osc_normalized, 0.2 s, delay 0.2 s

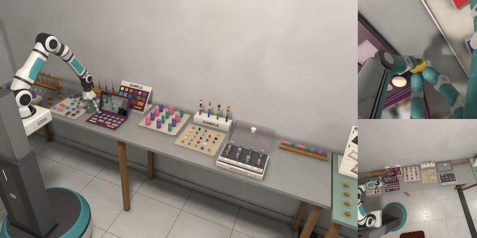R 574 -47 58, 2 1 -100, 100 0 2, 14, tips 0 -14 145, 93 -30 143, 9 13 146, -9 12 146, -91 -30 144. Base. Camera -910 -1374 1219, 78 31 -55, 40 -92 4

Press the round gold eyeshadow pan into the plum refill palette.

[0.066, -0.198, -0.021, 0.000, 0.000, 0.000, 1.00, 0.000, 0.000, 0.000, -0.006, -0.003, -0.001, 0.000, 0.000, 0.000, 0.000, 0.000, 0.000, 0.000, 0.000, 0.000, 0.000, 0.000, 0.000]
